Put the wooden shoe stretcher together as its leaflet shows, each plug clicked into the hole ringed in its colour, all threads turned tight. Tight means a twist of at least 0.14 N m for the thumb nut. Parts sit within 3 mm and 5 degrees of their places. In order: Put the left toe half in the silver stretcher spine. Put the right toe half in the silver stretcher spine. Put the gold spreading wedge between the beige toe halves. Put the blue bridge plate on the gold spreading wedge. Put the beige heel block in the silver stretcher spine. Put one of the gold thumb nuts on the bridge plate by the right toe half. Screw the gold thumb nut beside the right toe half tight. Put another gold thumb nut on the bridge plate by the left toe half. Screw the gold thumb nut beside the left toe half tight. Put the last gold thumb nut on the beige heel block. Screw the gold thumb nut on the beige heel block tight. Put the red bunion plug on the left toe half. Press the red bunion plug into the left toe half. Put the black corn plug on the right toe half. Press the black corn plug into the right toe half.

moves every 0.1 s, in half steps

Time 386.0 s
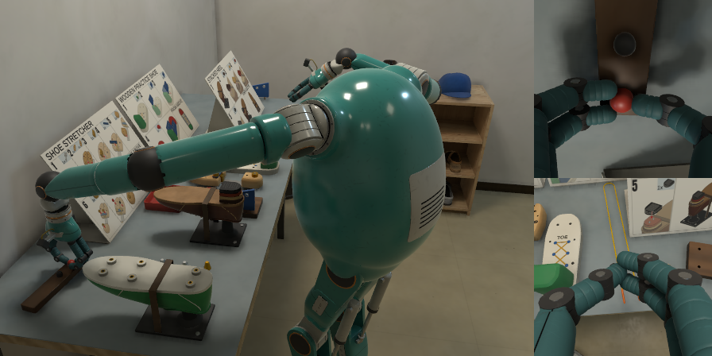C528 R523654688425564517522500597000t500495644i512503646m488504646e637640663 L372703513500600500407500537011t500515629i512487630m488488631e437620486

L500492500
L500486500
L500484500
L500480500
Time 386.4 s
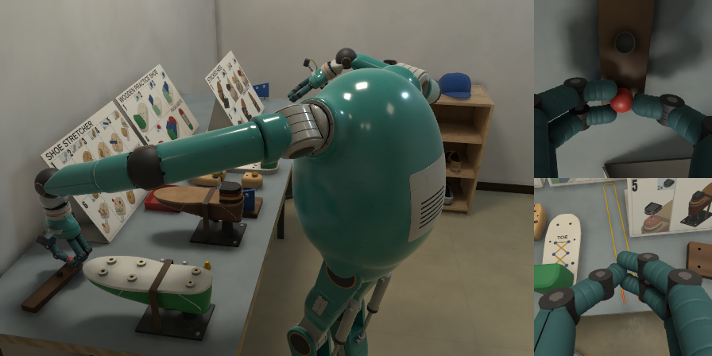C528 R523654688425564517522500597000t500495644i512503646m488504646e637640663 L372701513500600500407500537011t500515629i512487630m488488631e437619485

L500478502
L500478500
L500482500
hold
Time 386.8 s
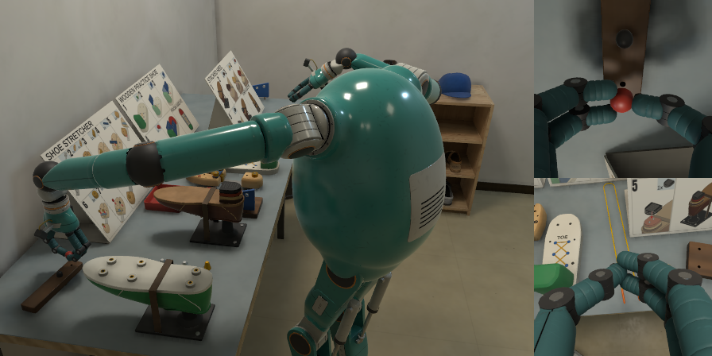C528 R523654688425564517522500597000t500495644i512503646m488504646e637640663 L372696513500600500407500537011t500515629i512487630m488488631e437616484

hold
hold
L502472502500504500500
L505444506500510498500
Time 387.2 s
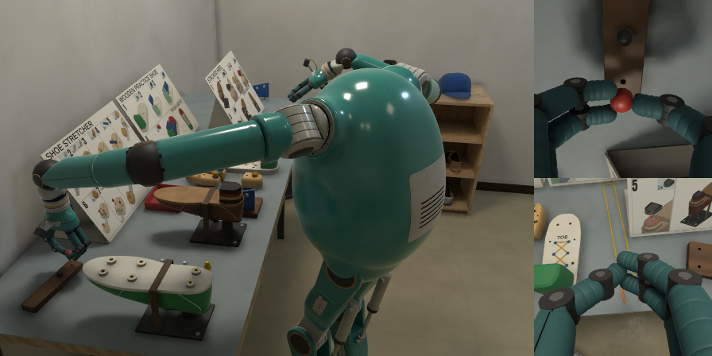C528 R523654688425564517522500597000t500495644i512503646m488504646e637640663 L372696513500600500407500537011t500515629i512487630m488488631e437615483

L514424523500516498500
L529424547500518498500
L541436570500520500500
L551456583500520500500
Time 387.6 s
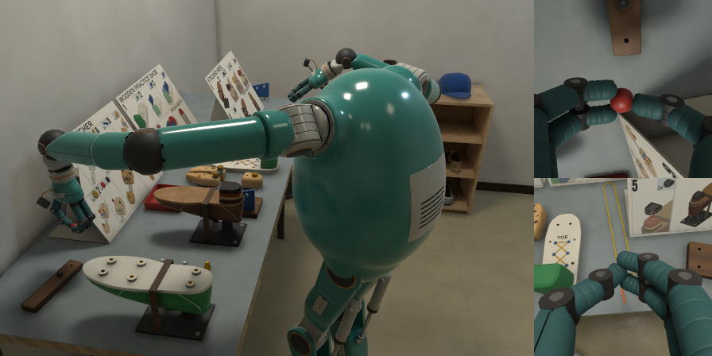C528 R523654688425564517522500597000t500495644i512503646m488504646e637640663 L378679523500600500413500549011t500515629i512487630m488488630e438607481

Rt500501499 L555472591500520498500
L558480595500518498500
L558488595500518498500
L558492595500520498500
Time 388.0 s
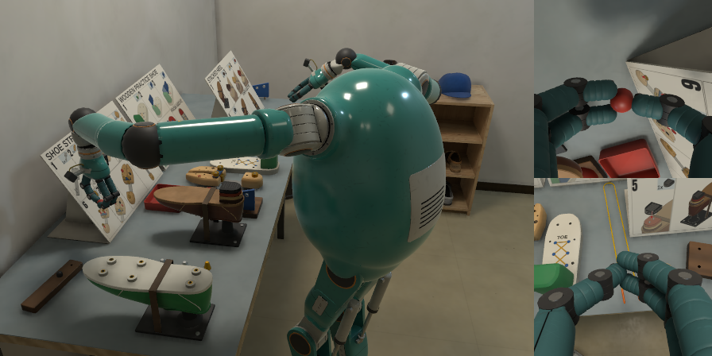C528 R523654688425564517522500597000t500495644i512503646m488504646e637640663 L389674540500600499420501560011t500515629i512487630m488488630e437606485

Rt500502500 L558494595500520498500
L558496595500520498500e485506552
L558498597500520498500
L558498597500520498500
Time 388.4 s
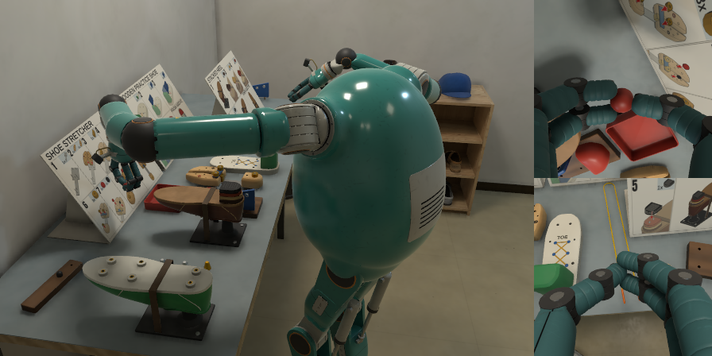C528 R523654688425564517522500597000t500495645i512503646m488504646e636640663 L403673563501600499431502572011t500515629i512487630m488488630e434608496

L560500595500520498500
L560500595500520498500
L558502595500520500500
Rt500501499 L558504595500518500500
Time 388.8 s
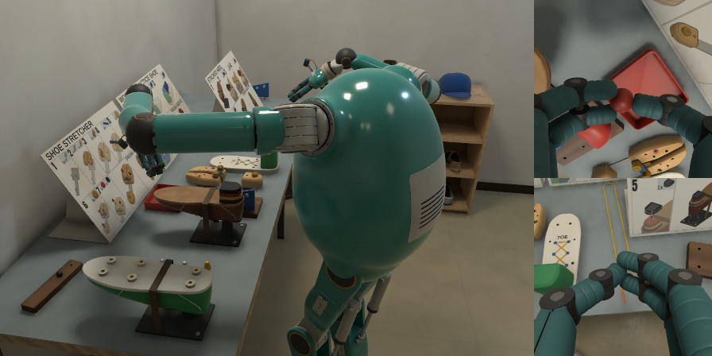C528 R523654688425564517522500597000t500495645i512503646m488504646e636640663 L416673583502600498443503582011t500515629i512487630m488488630e432611511

L558506597500518500500
L558506595498520500500
L558508595500520500500
L560512595500520498500
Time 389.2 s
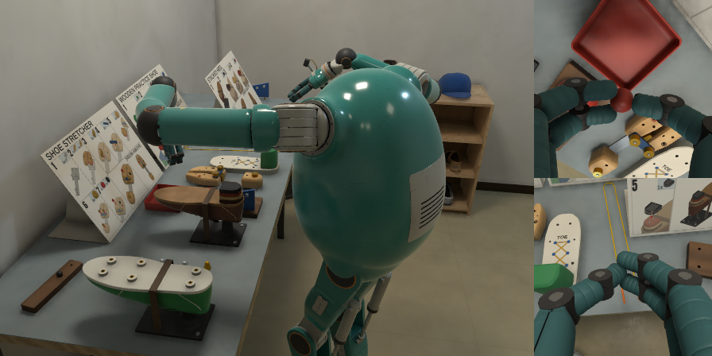C528 R523654688425564517522500597000t500495644i512503646m488504646e636640663 L428674604501600497455503589011t500515629i512487630m488488630e434614531

L558520593500520500500
L555526591500520500500
L550546581500518500500
L541564566500518500500
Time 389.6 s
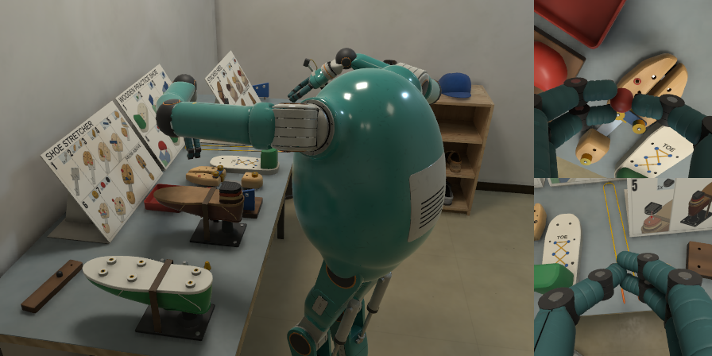C528 R524654688425564517522500597000t500495644i512503646m488504646e636640663 L440680623501600496469504595011t500515629i512487630m488488630e442618550

L524568538500516500500
L509560513500512500500
L500536502
Rt500502499 L500512500502502500500
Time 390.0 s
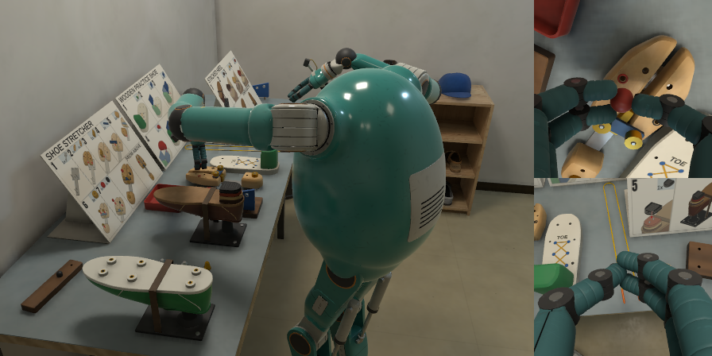C528 R523654688425564517522500597000t500495644i512503646m488504646e636640663 L444692628501600495477505597011t500515629i512487630m488488630e447624557

hold
Rt500502500
L500502500
L498510498
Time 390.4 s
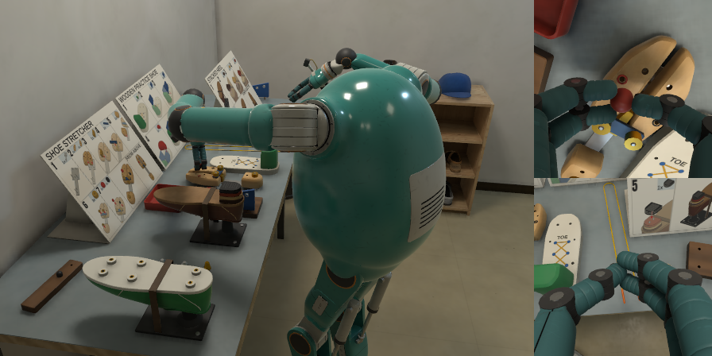C528 R523654688425564517522500597000t500495645i512503646m488504646e637640663 L443692628501600496477504597011t500515629i512487630m488488630e446624556

L496516496
Ri500499499 L496520496
L498518498
L500512500
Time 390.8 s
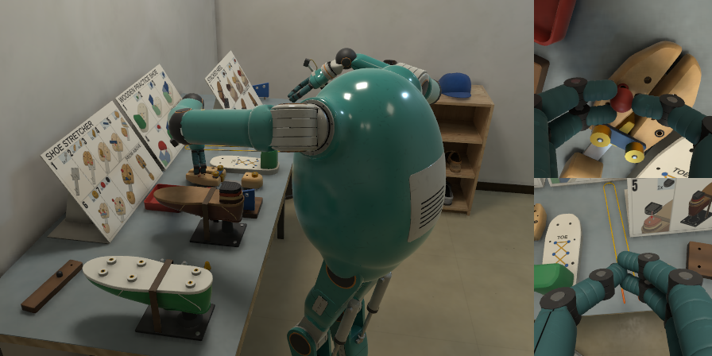C528 R523654688425564517522500597000t500495645i512503646m488504646e637640663 L443696627501600496477505597011t500515629i512487630m488488630e447626556

L500508500t500499500m500503498
hold
L500504498
hold
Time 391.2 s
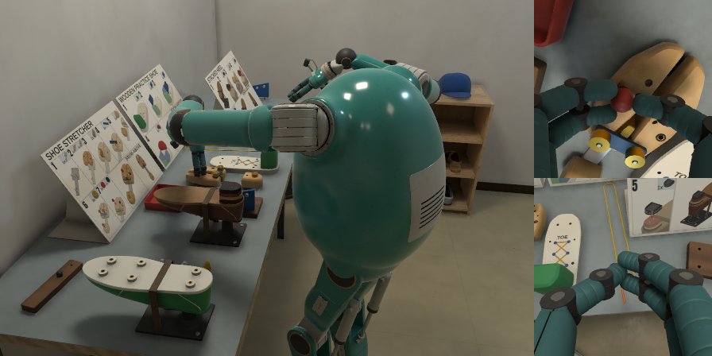C528 R523654688425564517522500597000t500495645i512503646m488504646e637640663 L443697627501600496477505597011t500516629i512487630m488488630e447627556

L500502500
hold
L500502502
hold
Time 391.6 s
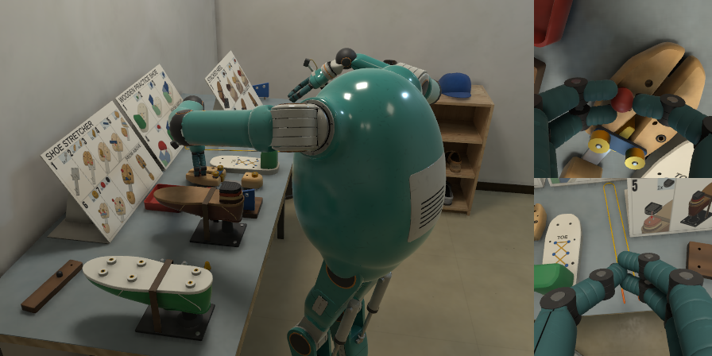C528 R524654688425564517522500597000t500495645i512503646m488504646e637640663 L443698627501600496477505597011t500516629i512488630m488488630e447627556

hold
L498502500i500502499m500502499
hold
L498504500
L500506500
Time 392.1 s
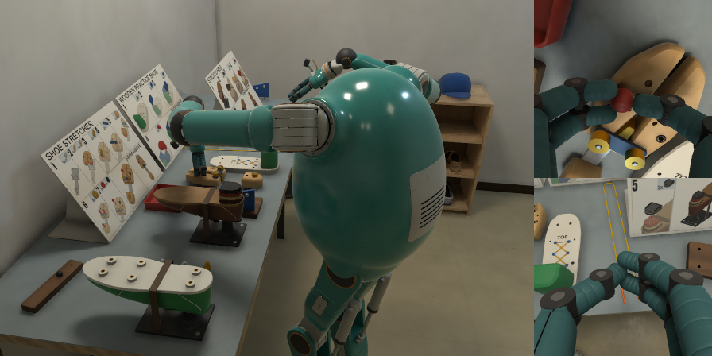C528 R524654688425564517522500597000t500495645i512503646m488504646e637640663 L443698627501600496477504597011t500516629i512487630m488488630e447627556

Lt500498499
Lm500503499
hold
Li500503499
